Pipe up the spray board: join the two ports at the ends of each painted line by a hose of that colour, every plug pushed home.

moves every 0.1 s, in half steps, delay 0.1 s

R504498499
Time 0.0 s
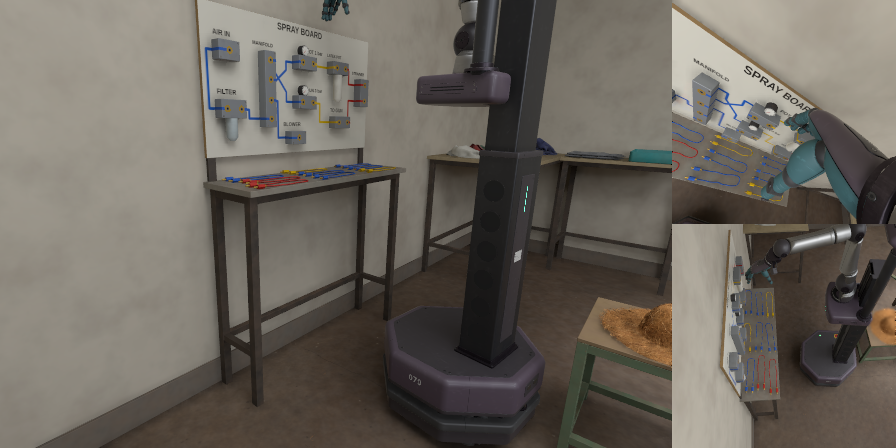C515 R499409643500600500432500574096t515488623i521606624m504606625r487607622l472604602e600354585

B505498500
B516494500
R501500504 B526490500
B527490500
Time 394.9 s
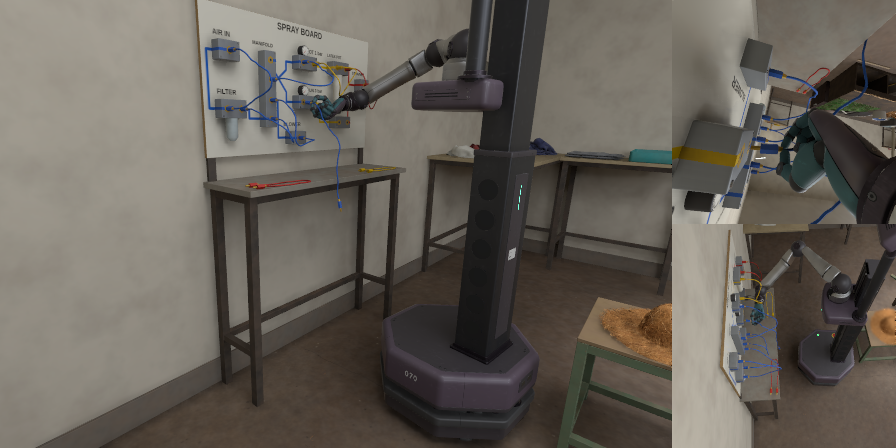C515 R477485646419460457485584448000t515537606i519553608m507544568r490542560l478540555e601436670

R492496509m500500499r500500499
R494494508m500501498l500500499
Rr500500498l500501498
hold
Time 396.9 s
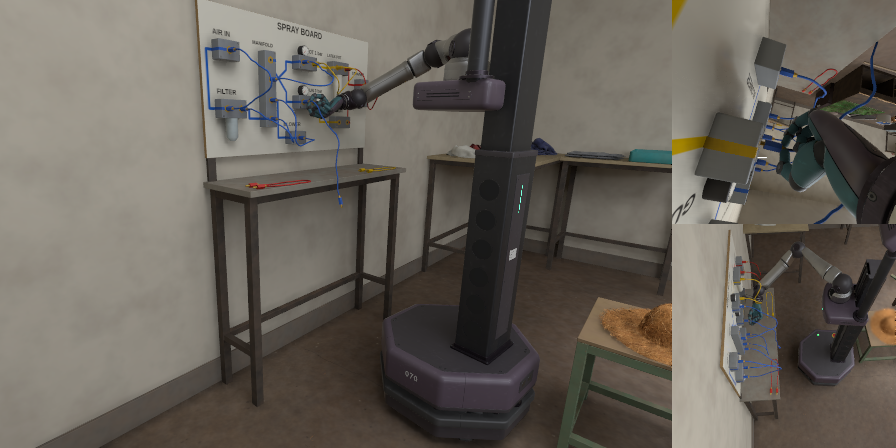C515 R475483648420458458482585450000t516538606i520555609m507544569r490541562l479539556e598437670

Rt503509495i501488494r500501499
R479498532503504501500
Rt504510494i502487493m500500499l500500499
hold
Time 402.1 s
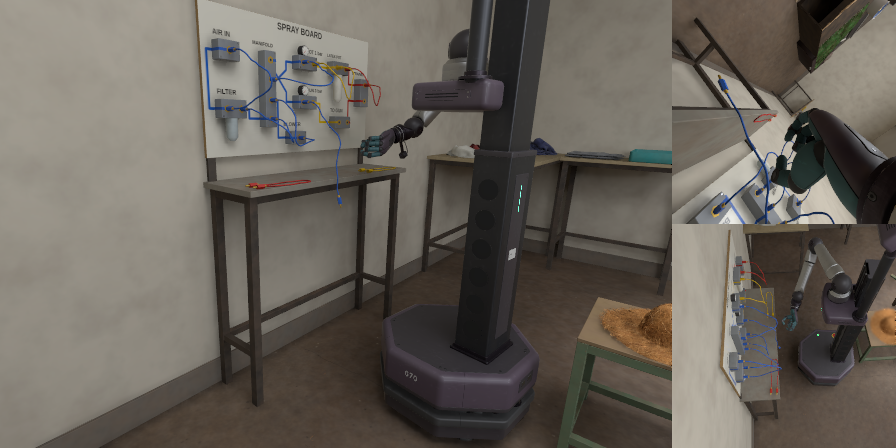C515 R524528621401510509496540408012t517527606i518567607m506543574r490540566l479539560e635446664

R514624466464520464500
R496626476465522466500
R473622490465522466500
R454614501465520466500
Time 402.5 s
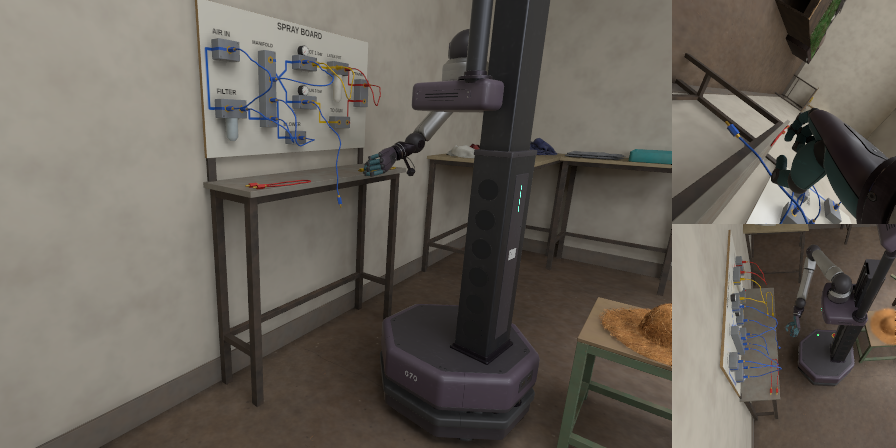C515 R526548617406531516491522403012t517527606i518567607m506543574r490540566l479539560e633459664

R438596511465520466500e399550514
R430576518467520467500
R434552516471518472500
R444534515478514478500
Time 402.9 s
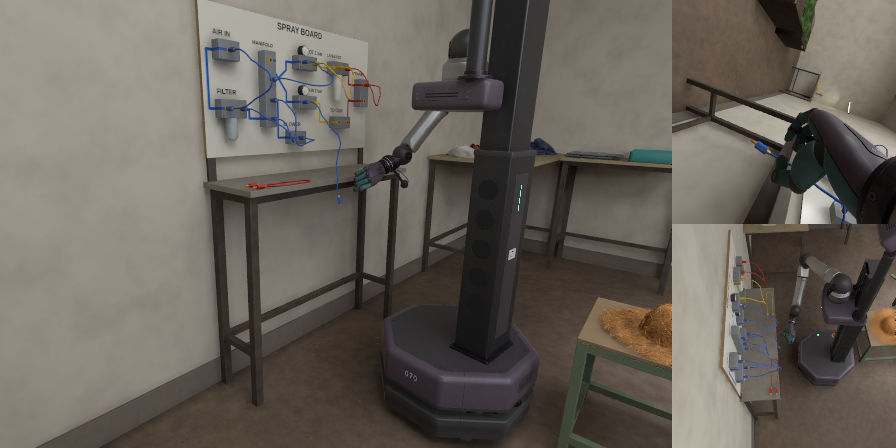C515 R517564618416551518483506402012t517527606i518567607m506543574r490540566l479539560e618468666

R463518509
hold
R492500501
hold
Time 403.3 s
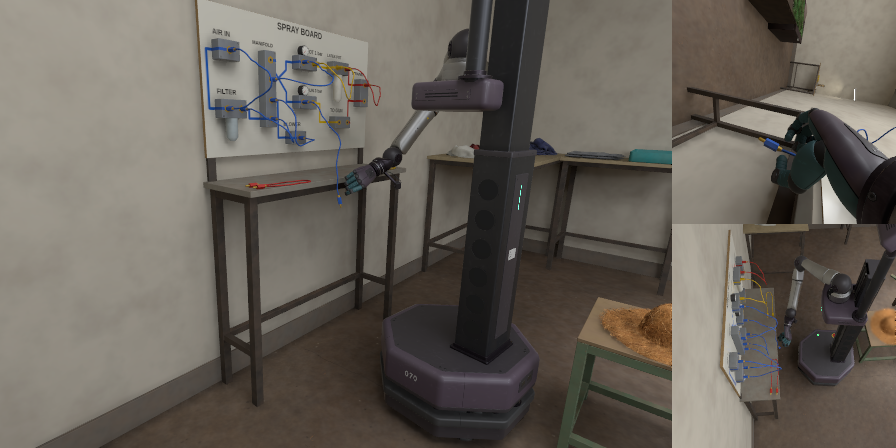C515 R512567620421558518478500402012t517527606i518567607m506543574r490540566l479539560e608469667

hold
hold
R533484497498504505500
R556474496495508510500
R530484496492510513500
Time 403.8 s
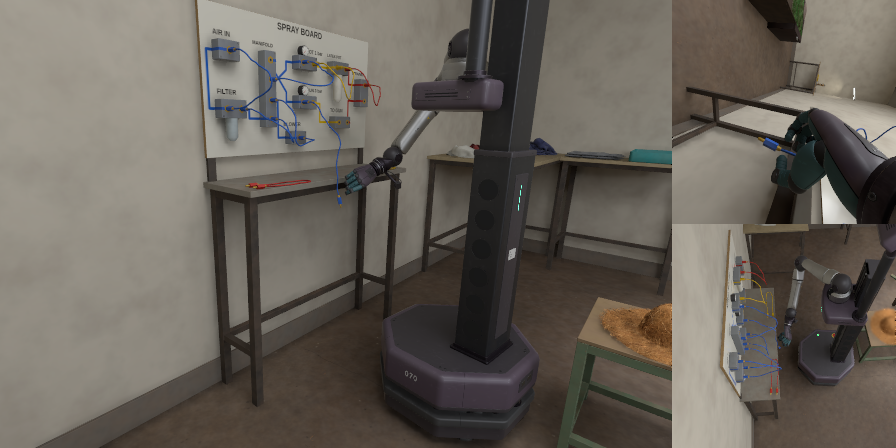C515 R512567620420558518478500402012t517527606i518567607m506543574r490540566l479539560e608469667

R484502495493510515500
R460514495
R468512498e483528493
R487504498499502503500e487510498
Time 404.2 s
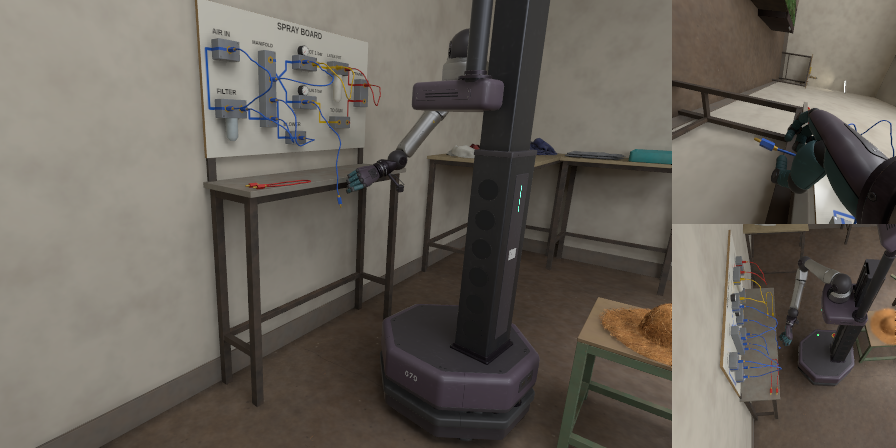C515 R513566620417553520473494404012t517527606i518567607m506543574r490540566l479539560e615473665

hold
hold
hold
hold
Re491494503
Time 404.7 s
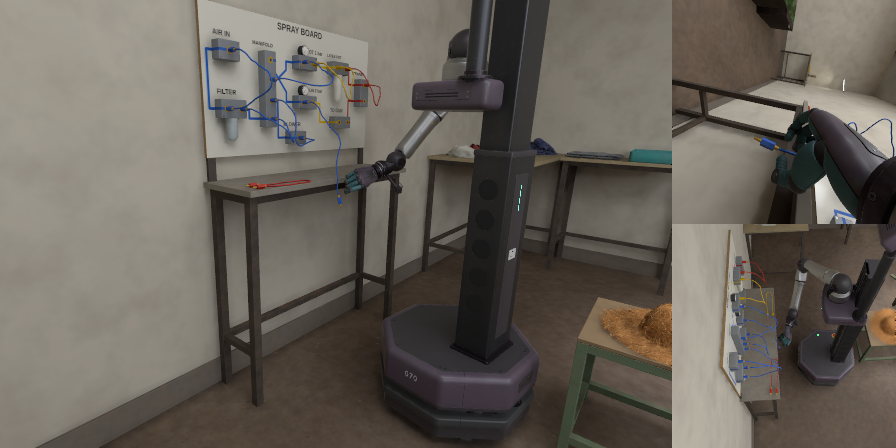C515 R511566620417552520473493404012t517527606i518567607m506543574r490540566l479539560e613474665

Re479486507
R499500498e467482509
R485506494e460494505
R469512490500502500500e452506502
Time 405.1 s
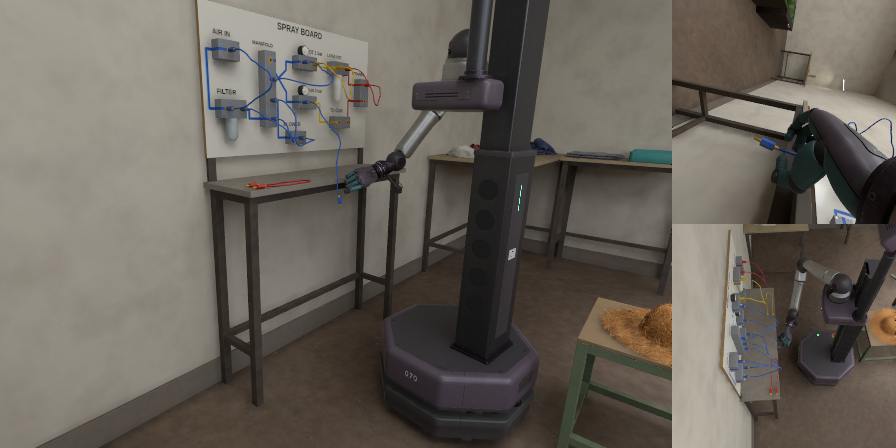C515 R511566620417552520472493404012t517527606i518567607m506543574r490540566l479539560e611473666

R461514490
R463512496
R471508502
R478504503
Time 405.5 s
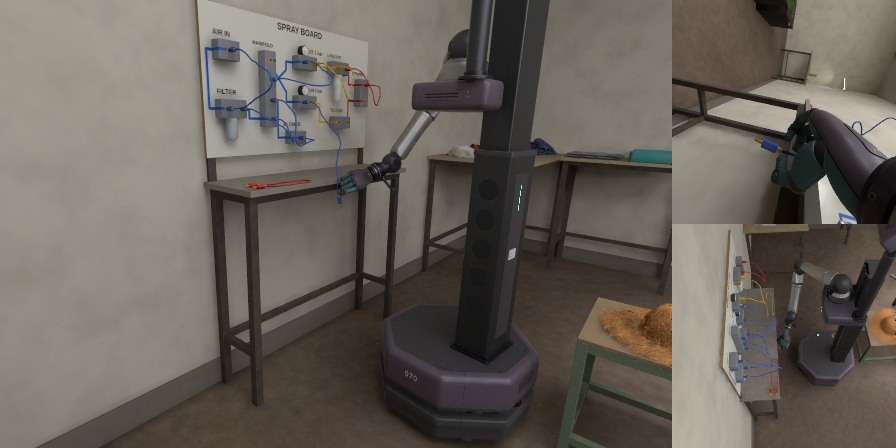C515 R506568619417552521472493404012t517527606i518567607m506543574r490540566l479539560e604474666

R486502503
hold
R497500499
hold
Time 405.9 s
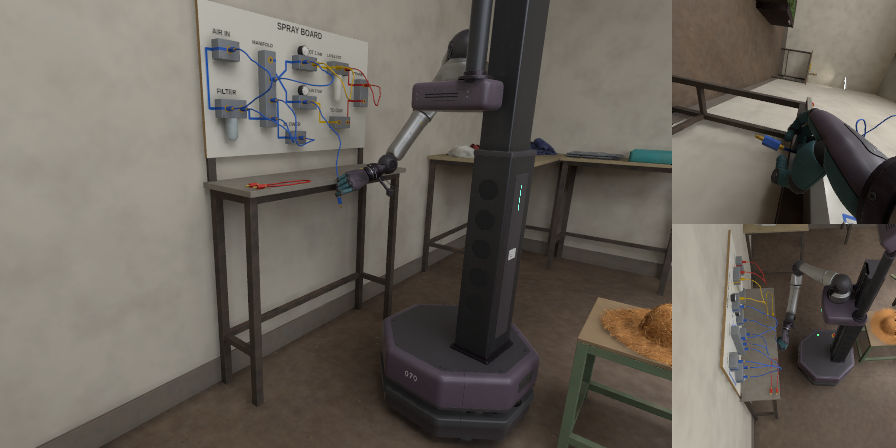C515 R503569619417552521472493404012t517527606i518567607m506543574r490540566l479539560e601474666

hold
Rt500505500i500496500
hold
Ri500496500
Ri500496500
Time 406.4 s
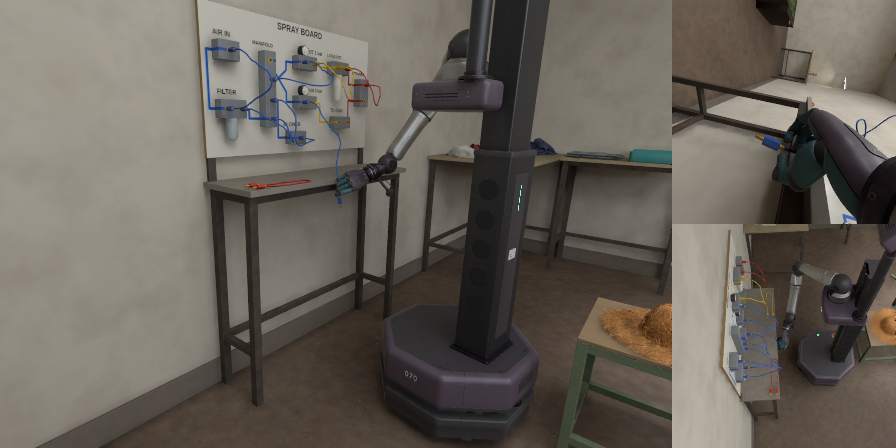C515 R503569619417552521472493404007t517531606i518564607m506543574r490540566l479539560e601474666

Ri500496500
Rt500501500i500495500
Rt501503500i501495500
Ri501495500
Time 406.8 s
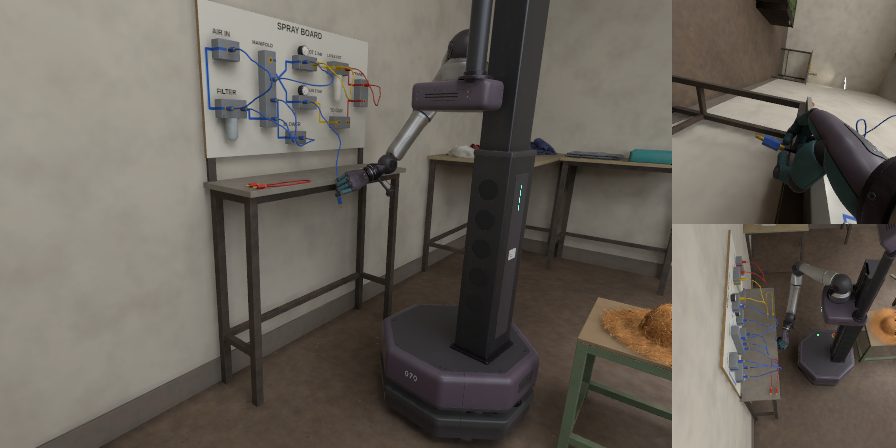C515 R503569619417552521472493404003t517533606i518559608m506543574r490540566l479539560e601474666

Rt500503500i500495500
Rt500503500i500495500
Rt500499500i500499500
Rt501502498i501496498r500500499l500500499
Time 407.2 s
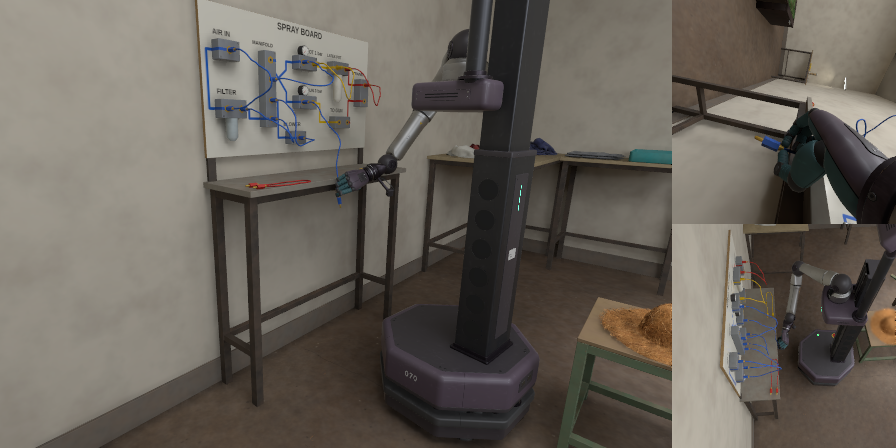C515 R503569619417552521472493404000t518536607i519554609m506543574r490540566l479539560e601474666

Rt500504497i501495497m500500498r500500498l501500498
R502498499t500504498m500500497r500500497l501500497
R503494497m500500497
R506490494m500500497r500501498l500501498
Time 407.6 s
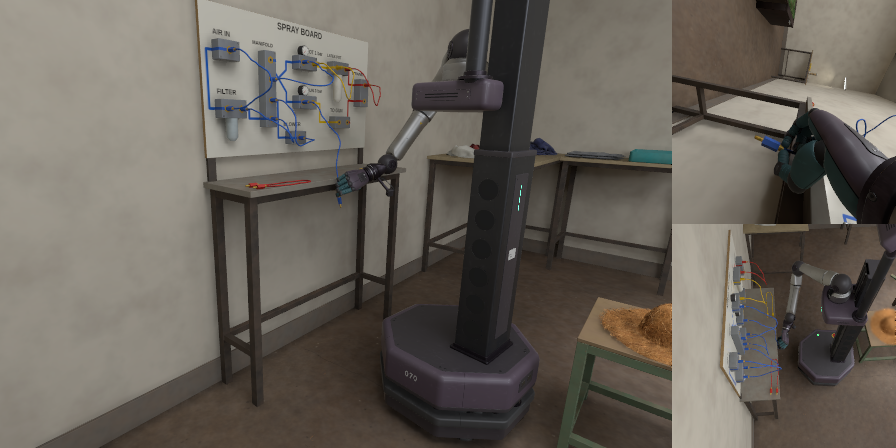C515 R503569619417552521472493404000t518536606i519553608m506543572r490540564l479539558e601474666

R515484488r500501498
R524480479l500501499
R529480475
R524486479
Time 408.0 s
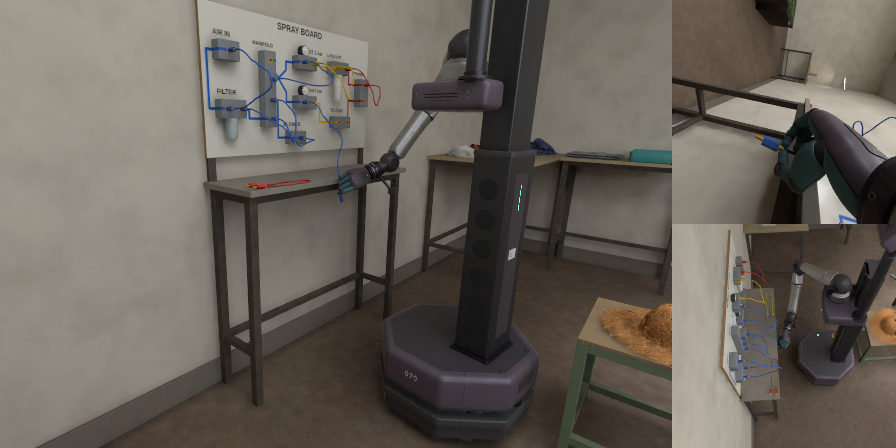C515 R505567617417552521472493404000t518536606i519553608m506543569r490541562l479540556e603474666

hold
hold
hold
hold
R513482494504492501500
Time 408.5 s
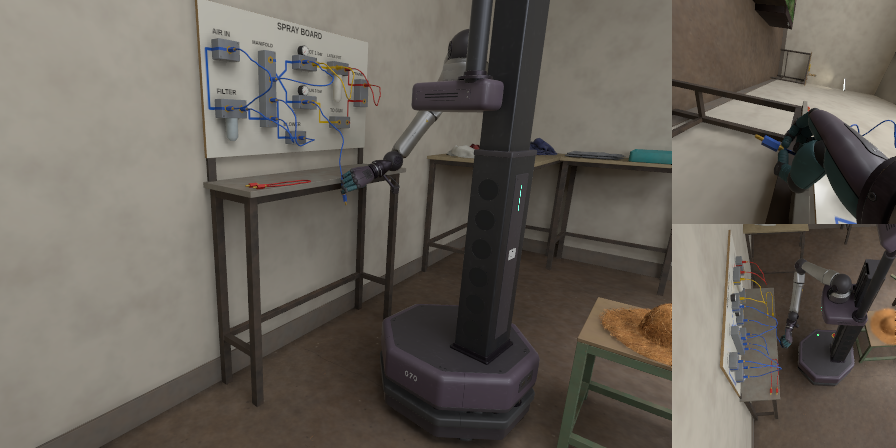C515 R508566615417552521472493404000t518536606i519553608m506543569r490541562l479540556e607474666

R526464491510486499500
R542440486518476498500
R554422486525468498500
R559402488529462498500
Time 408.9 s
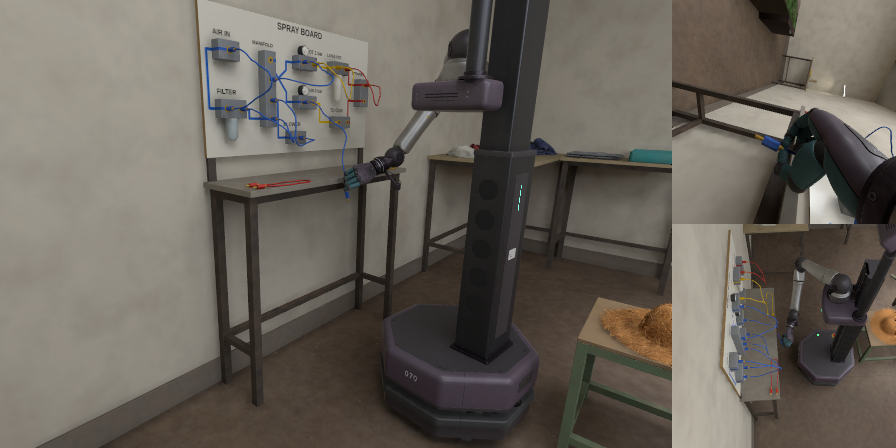C515 R511561614416552518477497403000t518536606i519553608m506543569r490541562l479540556e608469667

R560384490532460500500
R554372496534460501500
R547366503536462500500
R537362509536462500500
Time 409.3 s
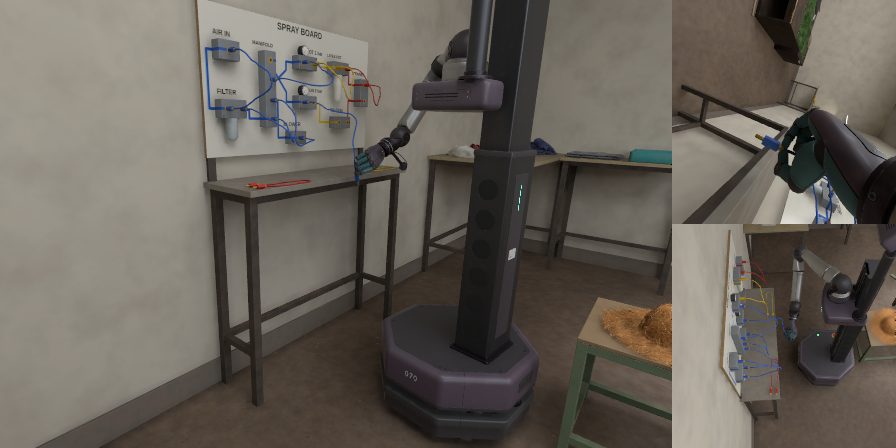C515 R519545612414550509498514401000t518536606i519553608m506543569r490541561l479540556e607445670

R526360514536462500500
R517358519537462502500e453274413
R508358525539464502500e458282383
R501358527539464502500e465296360
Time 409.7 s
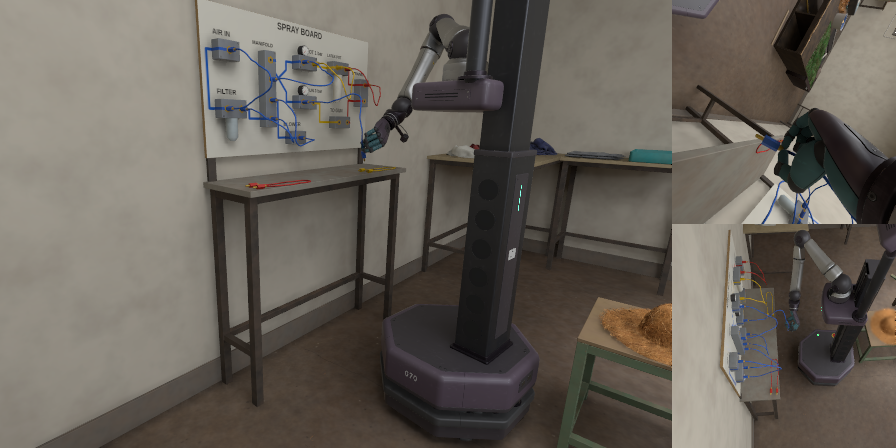C515 R524523614413548501517533407000t518536606i519553608m506543569r490541561l479540556e600410663

R493358530540464501500
R486360532540464501500
R478360535540464501500
R471362538541464503500
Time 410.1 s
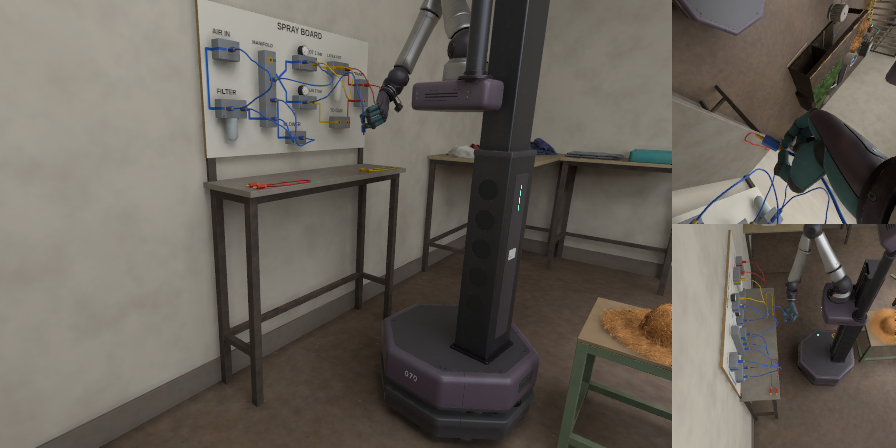C515 R524501619413549494534551421000t518536606i519553608m506543569r490541561l479540556e595379639

R464364538541464503500
R458366538540466501500
R451368536540466501500
R443372537539466502500
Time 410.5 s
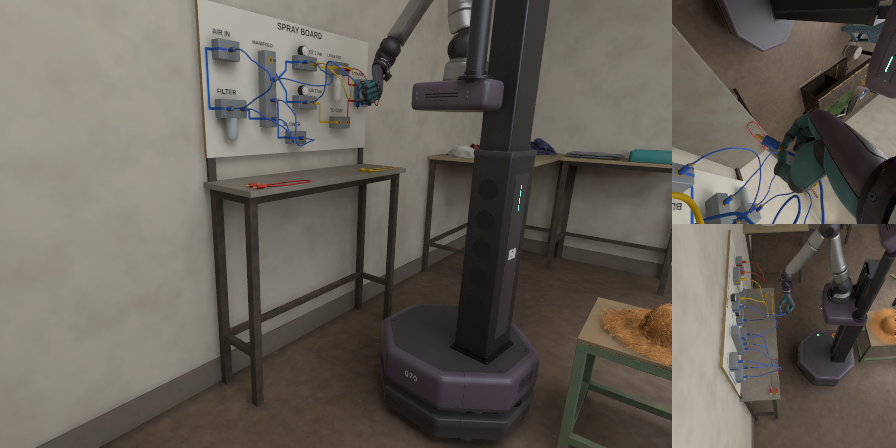C515 R518480625414550488547567442000t518536606i519553608m506543569r490541561l479540556e595365615

R435376533539464502500
R426380532539464502500
R416384527539464503500
R405394520537464504500
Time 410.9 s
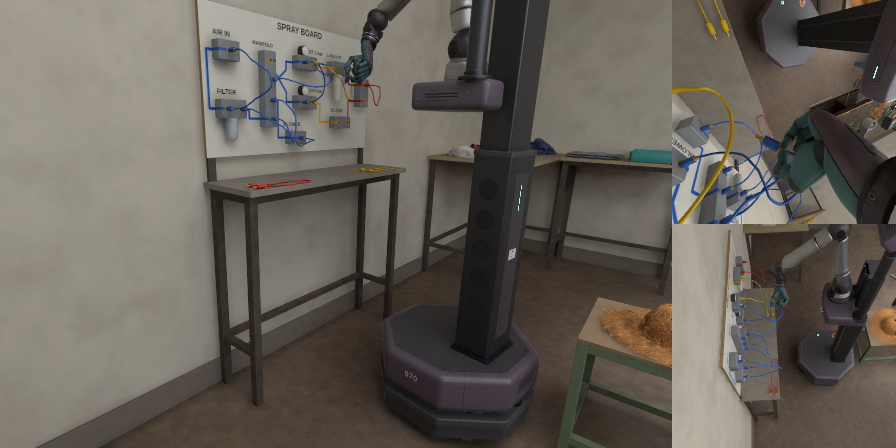C515 R510463629417552483555576464000t518536606i519553608m506543569r490541561l479540556e596361603

R396404512537466504500
R386420499537466502500e460512531
R377436487535464505500
R373460470535464505500
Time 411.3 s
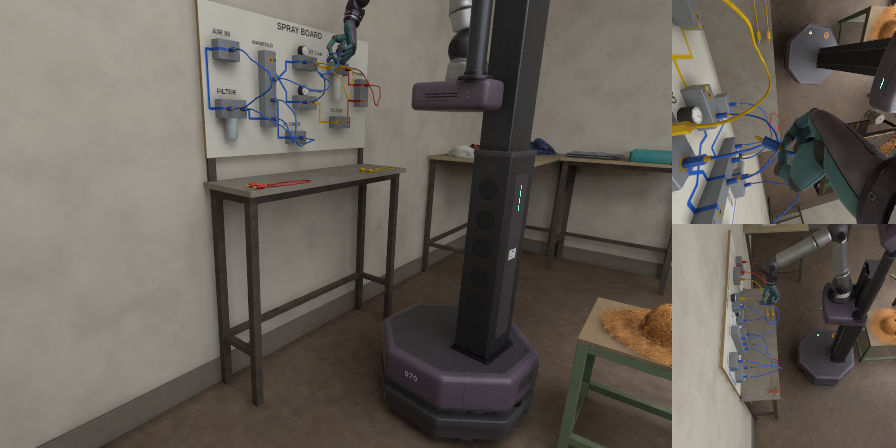C515 R493445632420556478558581495000t518536606i519553608m506543569r490541561l479540556e592362604

R372482455534464505500
R377508439532464506500
R386530431530464507500
R402544430530464509500
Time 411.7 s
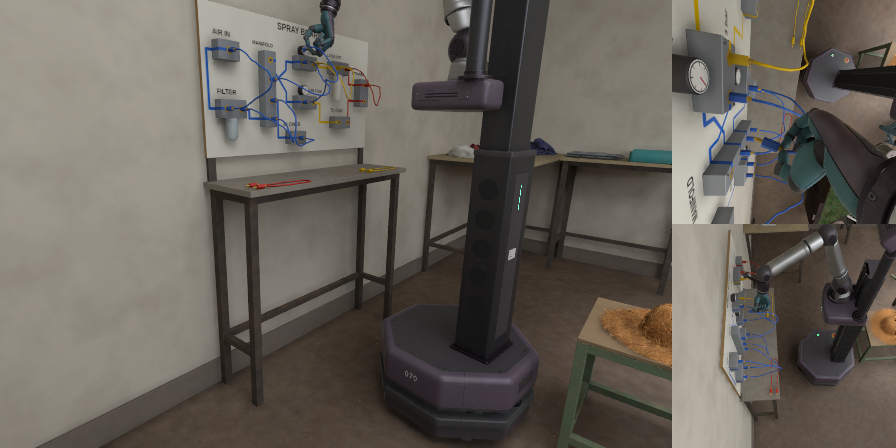C515 R473441626424559472555581521000t518536606i519553608m506543569r490541561l479540556e580365610

R420552434527464510500
R441548444522470509500
R456542458517476507500
R474528475
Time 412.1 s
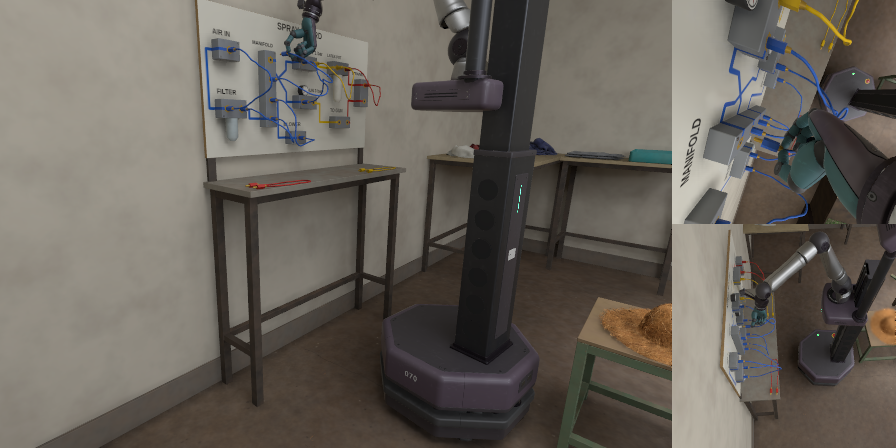C515 R458449616427560467545578543000t518536606i519553608m506543569r490541561l479540556e569370610

R487514487505492502500
hold
hold
hold
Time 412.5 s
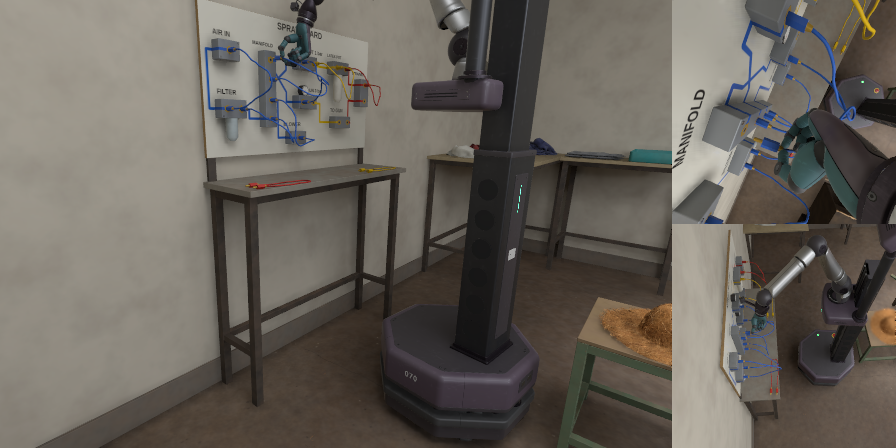C515 R455453612429561465541577549000t518536606i519553608m506543569r490541561l479540556e566371610

hold
hold
R504498501
R507496502e503502508
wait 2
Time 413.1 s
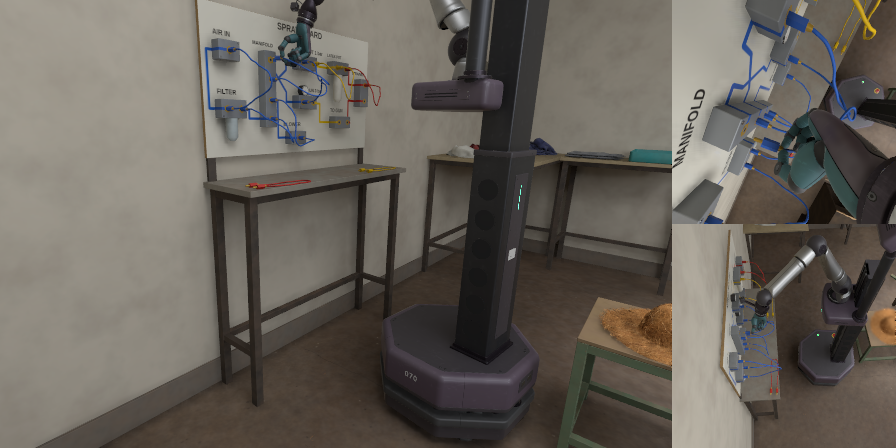C515 R455453612429560465541577549000t518536606i519553608m506543569r490541561l479540556e566371610

R504498499
hold
hold
R498498507496502493500
R493498515489504487500
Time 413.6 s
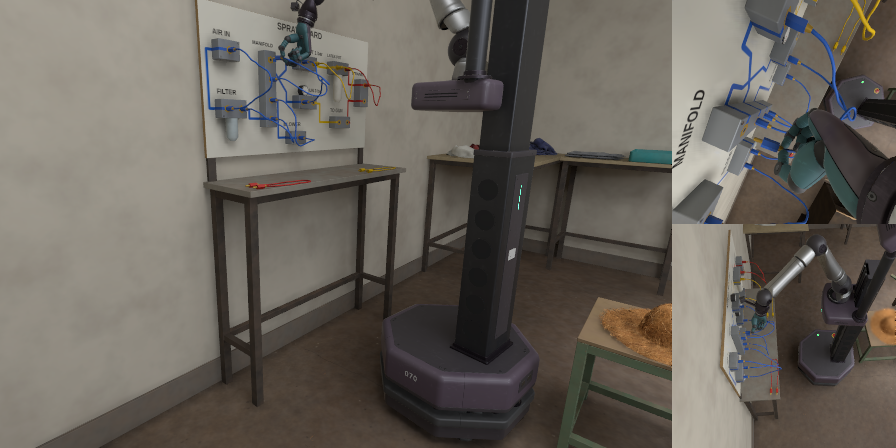C515 R455452612429561465541577549000t518536606i519553608m506543569r490541561l479540556e566371611

R489498518489504487500
R489500517
R489498512
R491498510
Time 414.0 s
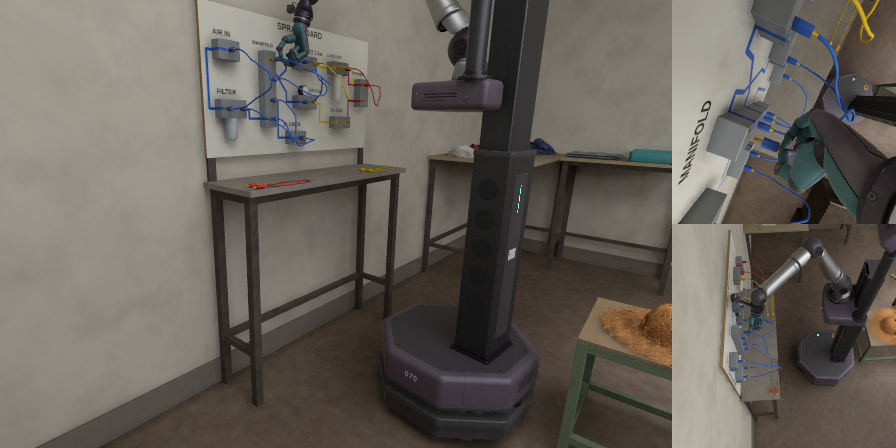C515 R453453615432563463546576545000t517536606i519553608m506543569r490541561l479540556e562374613

R492498509
R492498509
R494498508
R494498506
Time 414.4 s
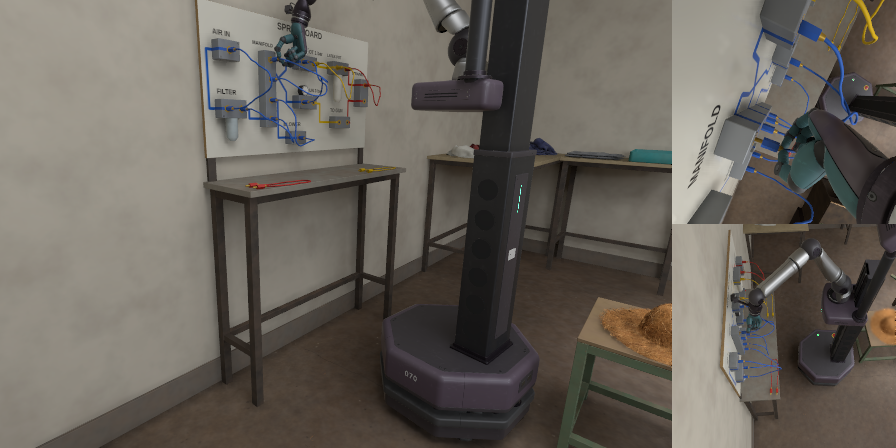C515 R451453616432563463547576545000t517536606i519553608m506543569r490541561l479540556e561376614

R496498506
hold
hold
hold
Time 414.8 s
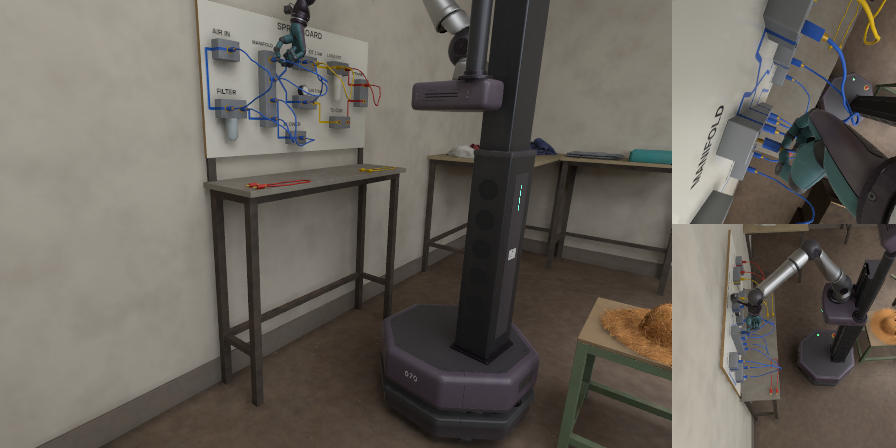C515 R451453617432563463547576545000t516536606i519553608m506543569r490541561l479540556e560377615

hold
R496496506497514499500t502504499i501495498
R490496508497526497500t502505498i501495497
R487496511497526497500t502506498i501494497
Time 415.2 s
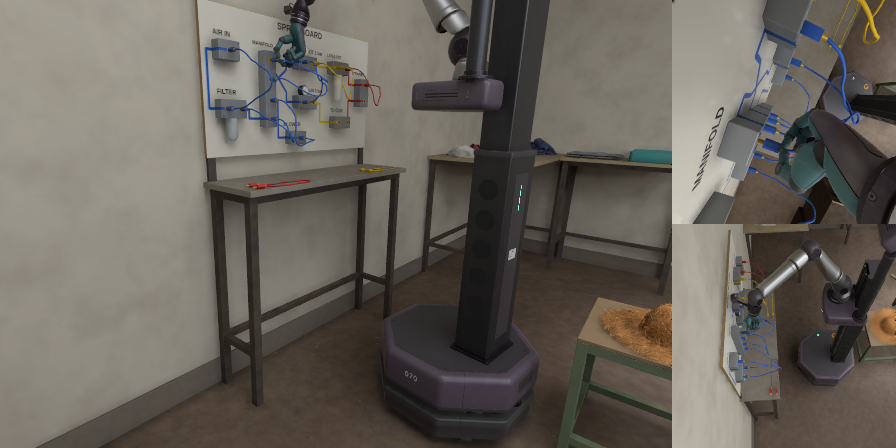C515 R450453617431563464548576543000t516536606i519553608m506543569r490541561l479540556e559377614

R484496516t502507497i501493496
R486496520
R485494524t503508496i502492495
R481494530
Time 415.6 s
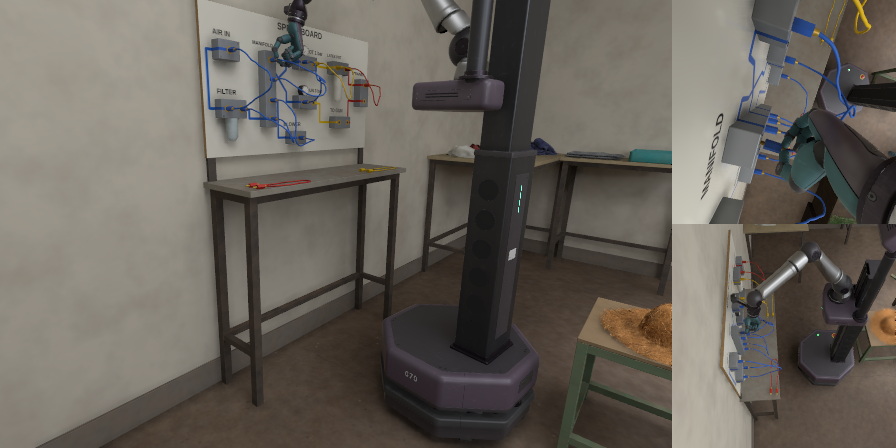C515 R449453617430564470553576537000t516537606i519554608m506543569r490541561l479540556e557378613

R479494532t503509496i502490495m500501499l500500499
R479494532
Rt502509495i501488494r500501499
R482496527
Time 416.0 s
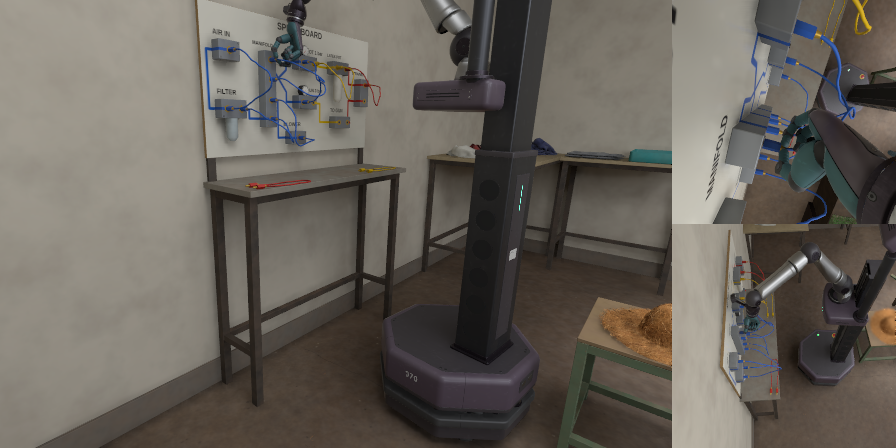C515 R448452618430564470554576537000t517538606i520555608m506544568r490541561l478540555e556379614

Rt503510494i502487493m500500499r500500499
hold
Rt503511493i503486492m500500499r500500499l500500499
R486498522
R494498513t503507496i502491495m500500501r500500501l501500500
R499498503500500500500t502498499i500502498m500500502r500500502l501499503
R503498501t502492502i499509500r500500504l500499504
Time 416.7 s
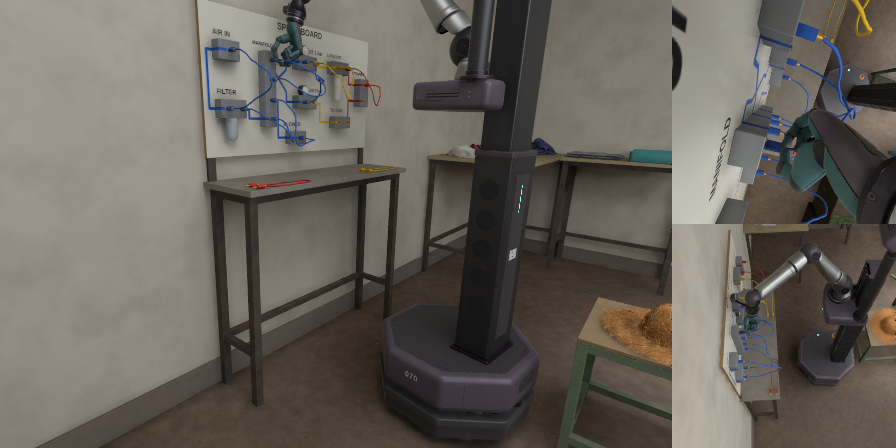C515 R448452619430564470554576537000t516538606i519555608m507544567r490541560l478540554e556379614

Rt502491501i499510500m500498504l500500503
R505494502t503490502i499509501m500498504r500500503l500500502
R505490502t504491502i499503500m500500505r500499503l500500502
R510488505t503495501r499499503
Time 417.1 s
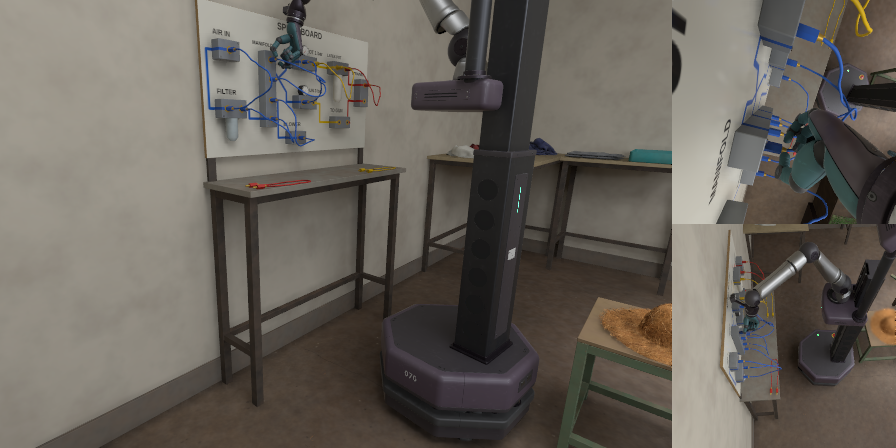C515 R448452619430564470554576537007t516531606i518565608m507542572r490541564l479539558e557378613

R517484507t500501500i500499500r499499503
R528476507r500500501
R538472506503500501500r500500499
R547474496506496506500
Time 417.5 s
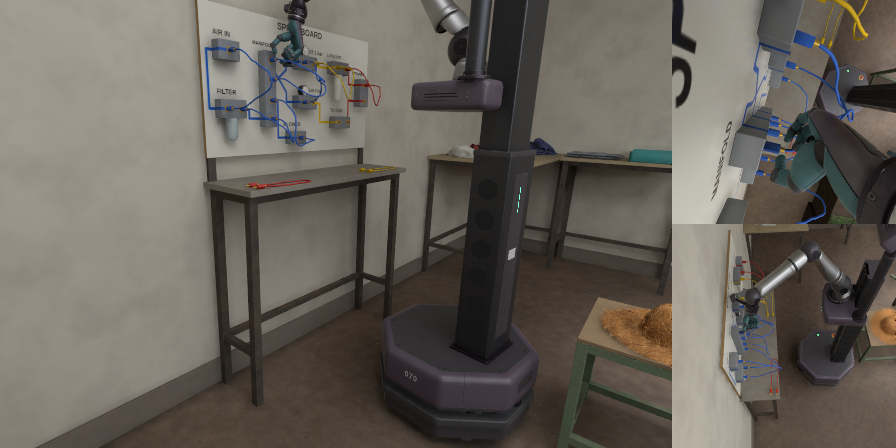C515 R450450620430564470554576537011t518528607i518565608m507543575r490540568l478539560e558377613

R554478484512492511500r500500499e561460481
R569484472522484516500
R584490463530478519500
R604502458534472518500
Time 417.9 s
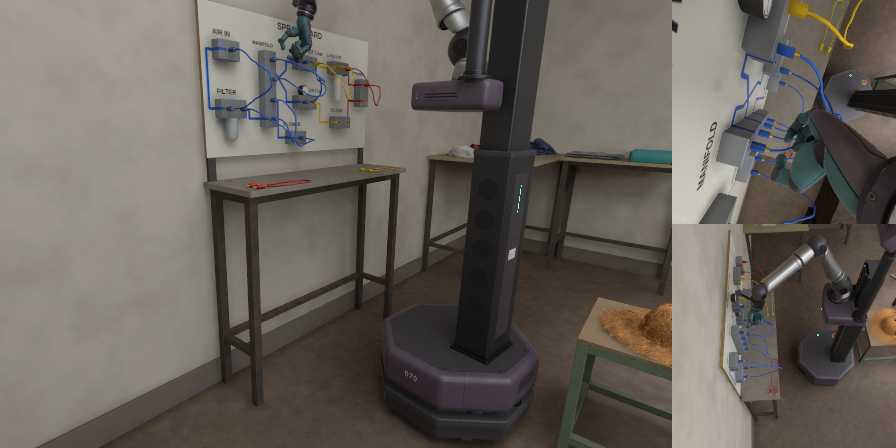C515 R457447619428563471549576543010t518529607i518565608m507543575r490540566l478539560e567371610

R619514459535468515500
R626530467533466510500
R626544478532462506500
R622558492530460500500
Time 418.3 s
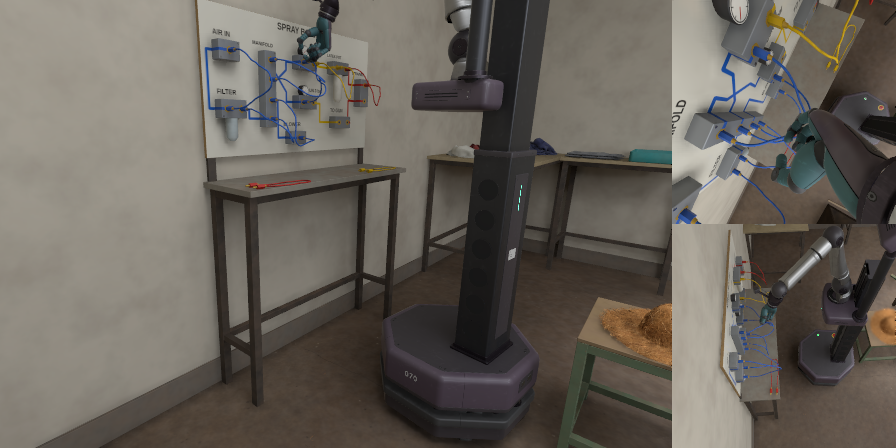C515 R474448612427561470533570563010t518529607i518565608m507543575r490540566l478539560e584362599

R618570504528458497500
R611578515527458493500
R603586524526456491500
R596592533526454489500
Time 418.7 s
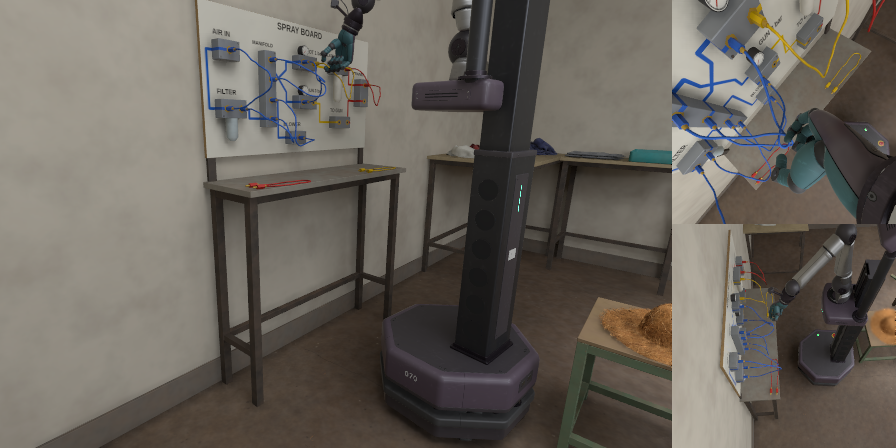C515 R490457611433566466519560577010t518529607i518565608m507543575r490540566l478539560e595359592

R588596542523454488500
R581598546521452487500
R574600551520452485500
R570602556518452485500
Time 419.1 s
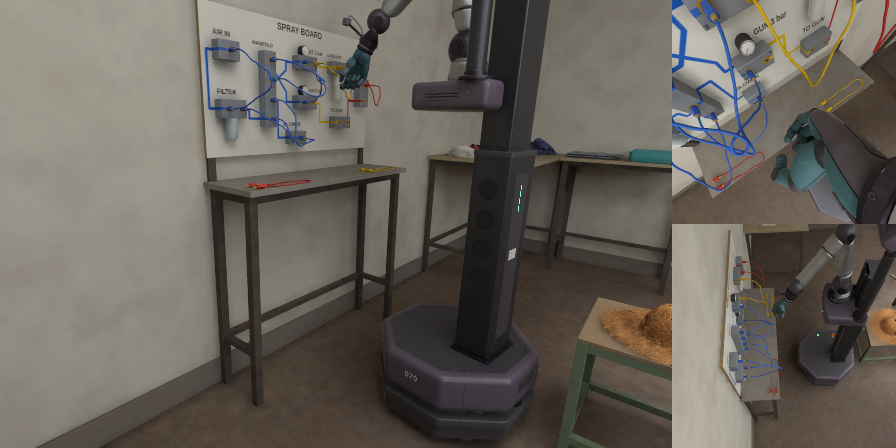C515 R505472616446574460502548588010t518529607i518565608m507543575r490540566l478539560e594359595

R565604560518452485500
R560604564516452486500
R557604567515452488500
R553604568513452489500
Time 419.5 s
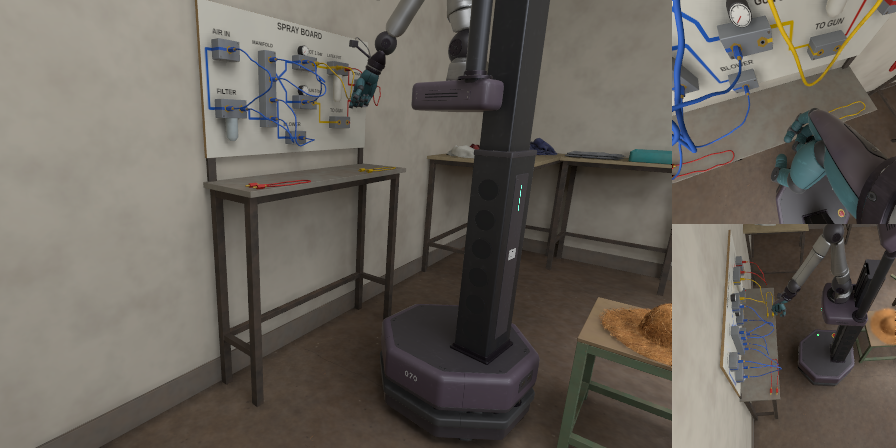C515 R517490626465583456479539590010t518529607i518565608m507543575r490540566l478539560e588363608

R550602572512454492500
R547602575513456494500e465568607
R546602577511458496500e468574604
R542602581513460500500e473580600
